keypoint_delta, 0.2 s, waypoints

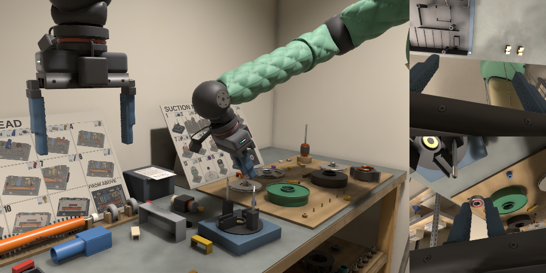R 110 246 844, 46 86 22, -43 0 90, 21. L -164 98 488, 0 100 0, 79 0 62, 110. Base. Camera 1204, 0 18 98, 100 -1 0

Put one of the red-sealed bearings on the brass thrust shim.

R483503447491495540504495500 L499500500501500499501500499
